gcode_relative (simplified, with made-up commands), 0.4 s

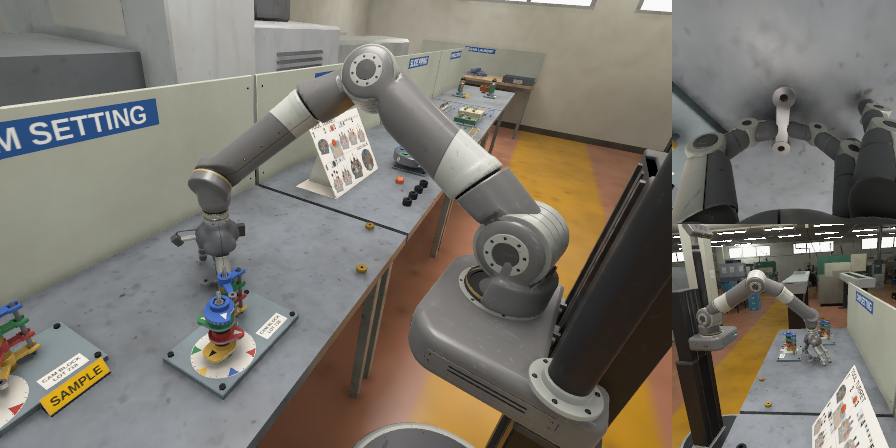R 670 139 869, 3 -2 -100, 87 -49 4, 10, tips 0 -20 158, 30 103 172, 0 14 161, -30 103 172. Base. Camera 37 608 1482, 47 -73 -50, -81 -58 9

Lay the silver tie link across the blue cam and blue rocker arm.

G91 G1 X-2.7 Y2.2 Z37.4 A0.0 B0.0 C1.0 S0.0
M100 (index) 0.0 -4.3 1.5
M100 (ring) 0.0 -4.2 1.5
